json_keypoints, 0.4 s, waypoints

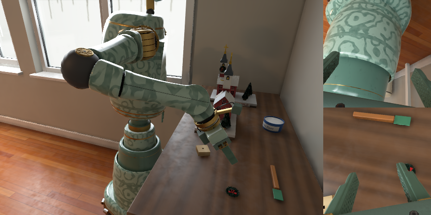R 366 -478 942, 56 8 -83, 15 -99 1, 59. L 45 292 626, -1 -58 -82, 100 0 -1, 110. Base. Camera 203 -1008 1323, -7 91 -41, 100 9 1
{"right": {"points": [298.7, -487.2, 1041.3, 359.9, -438.8, 941.9, 371.5, -516.7, 942.4]}, "left": {"points": [45.7, 361.1, 724.3, 109.7, 291.7, 625.6, -20.3, 292.2, 626.7]}, "base": [0.0, 0.0, 0.000]}

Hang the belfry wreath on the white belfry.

{"right": {"points": [286.0, -538.8, 1006.9, 354.9, -500.7, 908.1, 353.6, -579.4, 908.3]}, "left": {"points": [45.8, 361.0, 724.3, 109.7, 291.7, 625.7, -20.3, 292.2, 626.7]}, "base": [-0.1, 0.0, 0.000]}
